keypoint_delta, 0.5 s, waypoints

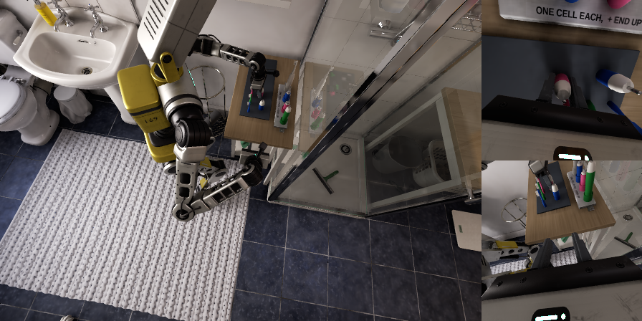R 109 838 394, 16 58 80, 98 0 -19, 39. L 157 947 763, 20 98 -6, -30 0 -95, 26. Base. Camera 973, 5 93 37, 100 -5 0

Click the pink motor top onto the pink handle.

R500501499500498502500498502 L519460478512500528492500480 B500500500
